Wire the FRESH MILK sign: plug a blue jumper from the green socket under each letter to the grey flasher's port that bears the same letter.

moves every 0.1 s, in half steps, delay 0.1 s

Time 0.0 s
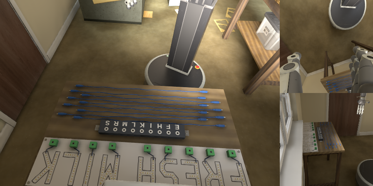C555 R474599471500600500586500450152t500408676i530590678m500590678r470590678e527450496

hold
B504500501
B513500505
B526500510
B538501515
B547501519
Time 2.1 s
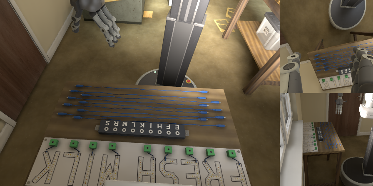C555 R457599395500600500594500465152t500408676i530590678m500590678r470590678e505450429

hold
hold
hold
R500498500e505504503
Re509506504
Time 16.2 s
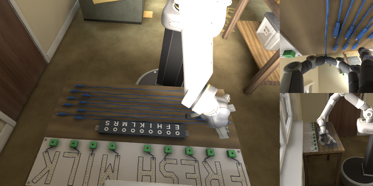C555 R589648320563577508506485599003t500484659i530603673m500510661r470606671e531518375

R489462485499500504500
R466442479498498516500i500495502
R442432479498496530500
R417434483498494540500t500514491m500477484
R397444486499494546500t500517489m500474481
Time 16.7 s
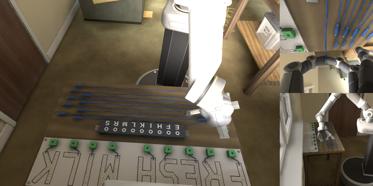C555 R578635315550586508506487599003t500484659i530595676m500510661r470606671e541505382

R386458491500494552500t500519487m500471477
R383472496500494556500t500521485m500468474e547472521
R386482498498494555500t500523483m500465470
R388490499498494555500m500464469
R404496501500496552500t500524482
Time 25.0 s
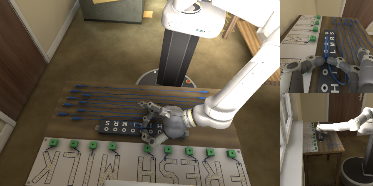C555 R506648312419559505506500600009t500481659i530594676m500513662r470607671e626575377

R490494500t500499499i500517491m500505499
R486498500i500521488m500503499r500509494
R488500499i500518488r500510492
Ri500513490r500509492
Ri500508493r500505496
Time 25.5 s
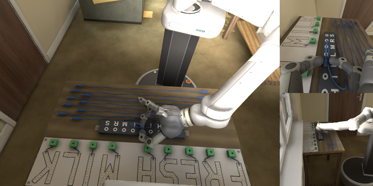C555 R504647312419559505506500600014t500480658i530620661m500518660r470619662e625574376

Rr500505496
Rt500504500m500495500r500506495
R500498500t500505500
R503496500i500501499m500495500
R502498501t500504500m500494500
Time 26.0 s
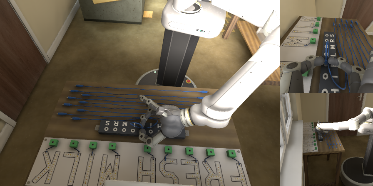C555 R504647312419559505506500600006t500484658i530624657m500514660r470624658e625574376

R500502500t500504500m500495500
R500504500t500502498i500499501m500494496
R500504500t500511492i500494505m500481486r500497502
R497508500t500518486i500493506m500470475r500494505
R497510500t500522485i500492506m500465472r500491508
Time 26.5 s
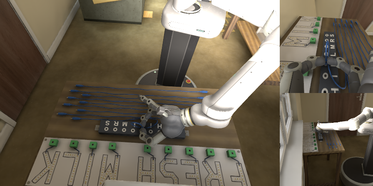C555 R504647312419559505506500600002t500486657i530622659m500511660r470621660e625574376

R500512500i500492506r500493506
R501514498i500492506m500466473r500494504
R503514500i500492505r500495504
R503516500i500492505
R501520498i500492505
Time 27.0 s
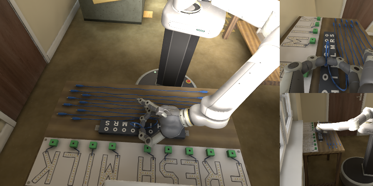C555 R504648312419558505506501600001t500486657i530609669m500510659r470608670e625575375

R501522498i500492505r500499500
Ri500492505
R503522500i500491504r500498501
Rr500495503
Ri500495502r500494503
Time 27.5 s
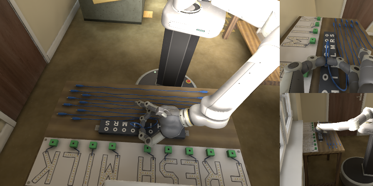C555 R504648312419558505506501600001t500486656i530598675m500511659r470607671e625575375

Ri500499501m500466474
R503514500t500514491i500507497m500475483r500504498
R503508500t500501498i500517491m500494495r500516490
R503504500t500491502i500527482m500509501r500520486
R501502498t500489502m500512501r500516488
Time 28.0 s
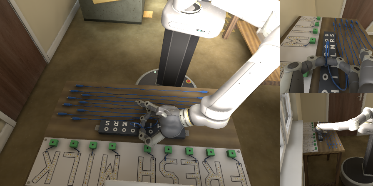C555 R504648312419559505506500600004t500484656i530610668m500512659r470614666e625574375

R503498500t500489502i500515489m500513501r500508493
R507494500t500494501m500508501r500505495
R517486500t500498500m500502500r500503497
R526476498r500503497
R531462497t500501500r500503497
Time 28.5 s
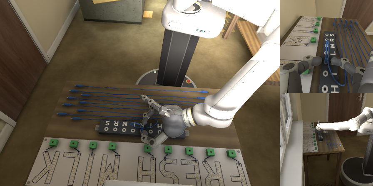C555 R507645312419559505506501600024t500475658i530625657m500523660r470620661e627573377

R533452499m500499500r500503497
R527452500r500503497
R514456500r500503497
R485458504501500498500
R451458510503500495500r500503497
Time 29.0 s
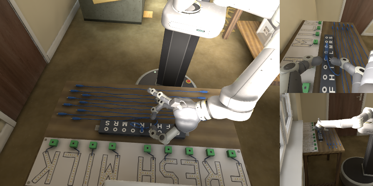C555 R513634312419559504506500600023t500476658i530625657m500522660r470617663e630567381

R414466518503500492500r500504497
R389478522503500492500
R378488524504500491500
R377494526504500491500r500505496
R377500526504500491500r500505496
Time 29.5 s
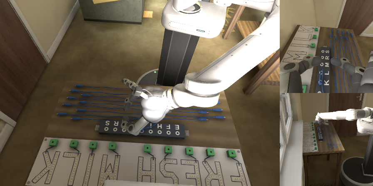C555 R482627318425565507506496600023t500476658i530625657m500522660r470620661e611551368

R378508524505500489500r500504496
R378518524505500489500
R381528524505500489500r500503497
R385540521506500487500r500503497
R395556521505500486500
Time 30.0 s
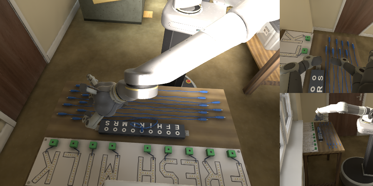C555 R449633325433573513506488599023t500476658i530625657m500522660r470621660e578546357

R420574517504500488500e396522481
R450584509504500491500e420536485
R476576503r500503497
R494560501
R503530500
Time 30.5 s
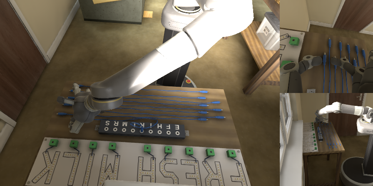C555 R435651328438577516506485599023t500476658i530625657m500522660r470620661e560554354

Rr500503497
hold
Rr500503497
R500502500t500504500m500496500r500506494
R499510502t500505500
R499518502m500495500r500507494
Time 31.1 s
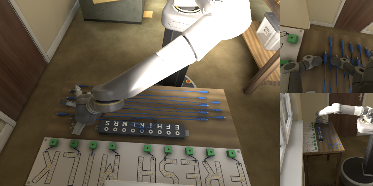C555 R436655328438577515505485599018t500478658i530625657m500520660r470618662e559557353

R500520500500502500500t500504500m500495500
R500516500t500503500m500495500
R500510500t500503500m500495500
R499506502t500504499m500495500
R499506502m500495500
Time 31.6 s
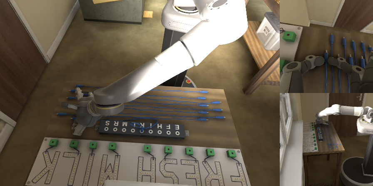C555 R436658328438577516506485599008t500482658i530625657m500513660r470625657e559559353

Rt500504500m500495500
R502506501t500499500m500499500
Rt500507496i500497503m500487492r500497502
R499504502t500515490i500493506m500474481r500494505
R500498500t500521485i500493506m500466471r500491508
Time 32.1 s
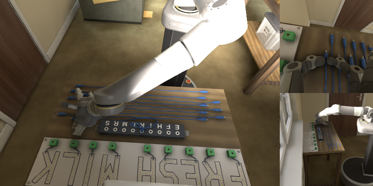C555 R436658328438577516506485599003t500484657i530624658m500511660r470624658e559560353

R500490500t500523484i500492506m500465471r500490508
R500480500i500492506m500465471r500490508
R499470502t500522484i500492506m500466473r500491506
R499466502t500519487i500492505m500470478r500492505
R500468500t500516489i500492505m500475482r500492505
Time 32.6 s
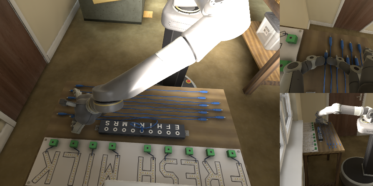C555 R436652328438577516506485599003t500484659i530611668m500510661r470609669e560555353

R501472498t500513491i500492505m500479486r500492505
R500484500t500512492i500492505m500482488r500492505
Ri500492505r500495503
Rt500512493i500495503r500499500
hold
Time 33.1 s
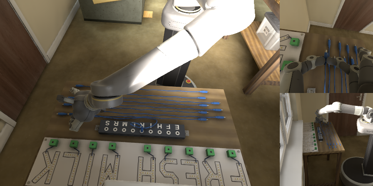C555 R436649328438577516506485599003t500484658i530599675m500510661r470600675e560553354

R500494500
R498472499497502498500i500501499r500498501
R497444498493506493500
R492426497483512483500t500513492m500480487r500497501
R489420492474520474500i500498500
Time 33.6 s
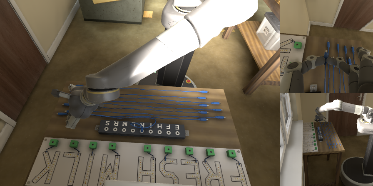C555 R435638327443581513510492599003t500484659i530600675m500510661r470598675e557543357

R482430490467522470500i500497501r500498500
R482442487464522467500t500515490i500497501m500476483r500497501
R482456487464520465500t500517488i500497501m500473480
R482464485463518462500t500520487m500470477
R480472483463518462500t500522484m500467473
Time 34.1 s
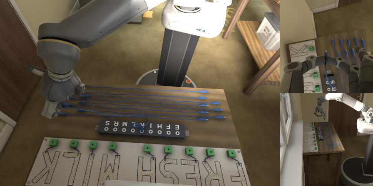C555 R431623323472596492532517593003t500484659i530595676m500510661r470595676e535525368

R482478485463516462500t500524483m500465470
R482484485463516462500
R481488482463516459500
R481496479464514457500m500464469
R481502479466514459500
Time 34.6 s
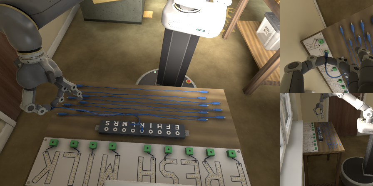C555 R427619318504592462555530578003t500485659i530594676m500511661r470595676e512526380

R481508479468516458500
R482512477471518458500
R481520475475522456500
R482526470478526455500
R484540467480530459500
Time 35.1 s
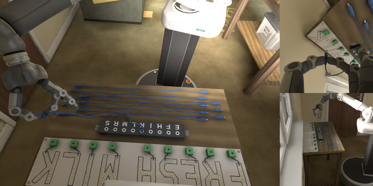C555 R422622310528573438579519558003t500485659i530594676m500511661r470595676e491543388

R487552466483534461500
R490570469487534469500
R494582471492532480500t500525482m500463469
R497576480495520489500
R500558490
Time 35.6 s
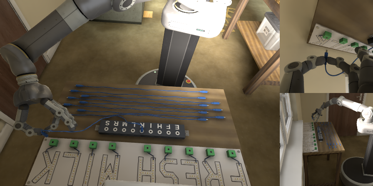C555 R420639302526560424594503534002t500485659i530594676m500511662r470595676e486559389

R500534497
Rt500523484i500498501m500465473r500498501
R502502501t500520486i500493503m500470477r500493503
Rt500516489i500492503m500474482r500492503
Rt500513491i500495502m500479486r500495502
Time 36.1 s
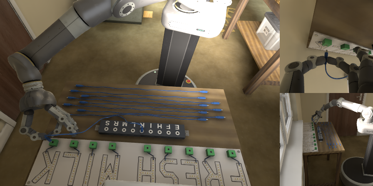C555 R420644302525560424594503533002t500485660i530591678m500511662r470591678e485562389

Ri500501500r500501500
R500504500i500504499r500504498
R499512502503502500500i500505498r500505498
R498514503
R499512502502500501500
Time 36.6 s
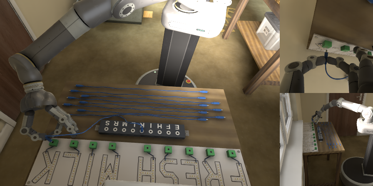C555 R419646302524561424595502532002t500485660i530592677m500511662r470593677e485563389

R499510502
R500508500
R501506498
R500506500
R500506500t500515490i500501499m500477484r500501499
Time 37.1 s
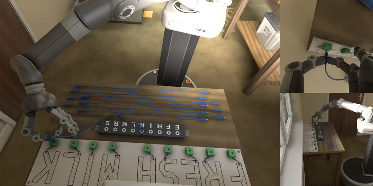C555 R419648302524561425595503532002t500485660i530593677m500511662r470593677e485564389

R500506500t500517488m500474481
R500508500t500519487m500470478
Rt500521484i500501500m500467474r500501500
R500508500t500523483m500465471
Rt500525480m500462467
R502510501
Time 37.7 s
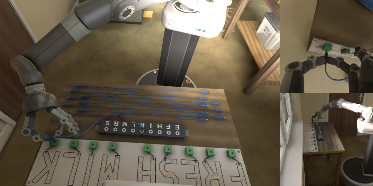C555 R419648302524561424595503532002t500485660i530595676m500511662r470595676e485565389

hold
R500510500
hold
hold
R502512501
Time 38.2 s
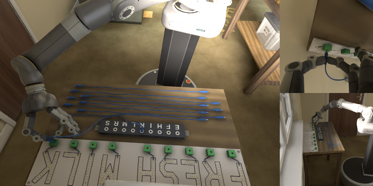C555 R419648302524561424595503532002t500485660i530595676m500511662r470595676e485565389

hold
hold
R502512501
R502514501
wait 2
R502508501t500514491m500478486
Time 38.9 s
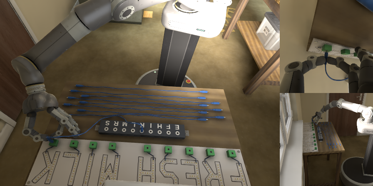C555 R419648302524561424595503532002t500485660i530595676m500511662r470595676e485565389

R502504501t500500499m500499500
R503502500t500498500m500501500
R501500498t500497500m500503500
R500494497t500496500m500505500
R501490496t500493500i500509496m500508500r500509496
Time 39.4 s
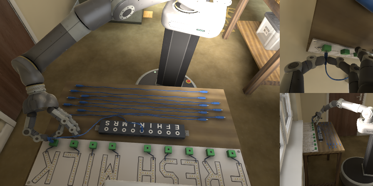C555 R419648302524561425595502532005t500484659i530595676m500512662r470595676e485564389

R504492488t500496499i500517491m500506499r500519490
R503496485t500499499i500517491m500503499r500519489
R502500490t500501499i500516489m500500499r500515490
Rt500501499i500514489m500499499r500511492
Ri500512491r500510492
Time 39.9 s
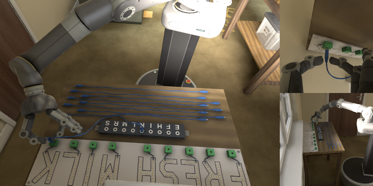C555 R420647299524561425595502533015t500480658i530614665m500518661r470615665e486565389

Rr500508494
Ri500504497
Rt500505500m500494500r500502498
R500498500r500501499
R500496500
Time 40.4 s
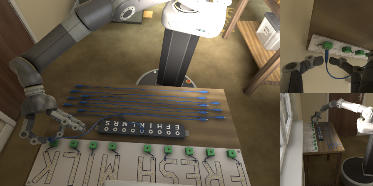C555 R420647299524561425595502532013t500481658i530625657m500517661r470623658e486565389

R500498500t500504500m500494499
R500502500t500503497m500492495r500501499
R500504500t500512492i500496503m500479486r500498501
R500504500t500519486i500493506m500469475r500495505
R500506500t500522485i500492506m500466472r500492506
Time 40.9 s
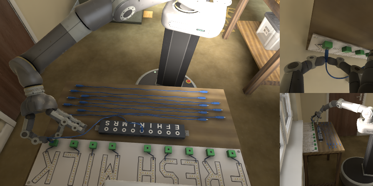C555 R420647299524561425595502532002t500485657i530624658m500511660r470621660e486565389

R499510502i500492506m500466473r500493505
R498512503i500492506r500492506
R498516503i500492505r500492505
R498518503i500492505r500492505
R498520503i500492505r500496503
